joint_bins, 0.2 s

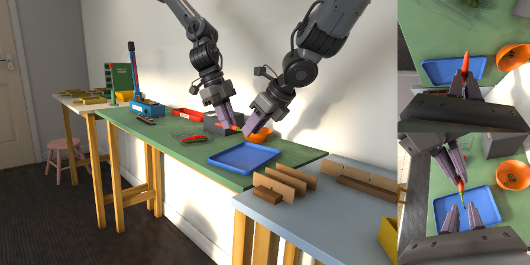R joints 66 39 -120 93 -19 5 -139, 377 -94 90, -4 58 -81, 100 9 2, 24. L joints 70 16 -125 97 -26 -30 67, 371 -14 91, 21 -33 -92, 98 3 21, 13. Torso joints 592. Base. Camera -158 -547 276, 59 76 -28, 79 -61 1

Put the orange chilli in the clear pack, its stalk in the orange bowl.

126 116 127 118 125 132 124 64 128 128 128 128 128 128 128 31 128 128 128 128
